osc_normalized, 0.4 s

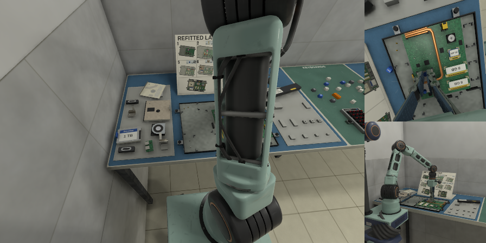R 430 -165 897, 0 0 -100, -100 1 0, 10. Base. Head -6 52. Camera -6 128 1399, 61 -6 -79, -10 -99 0

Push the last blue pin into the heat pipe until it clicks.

[0.003, 0.002, -0.048, 0.003, -0.002, -0.014, 1.00, 0.000, 0.000, 0.000, 0.000, 0.000]
